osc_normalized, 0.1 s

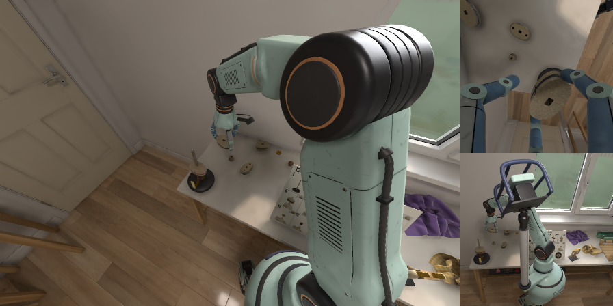R 495 168 310, 1 -4 -100, -62 79 -4, 71, tips 0 -36 147, 43 23 150, -41 22 151. Base. Camera 45 202 790, 61 -6 -79, -10 -99 0

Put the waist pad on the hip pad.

[0.003, 0.142, 0.023, -0.006, 0.005, 0.098, 0.21, 0.000, 0.000, 0.000, 0.000, 0.000, 0.000, 0.000, 0.000, 0.000, 0.000, 0.000, 0.000]
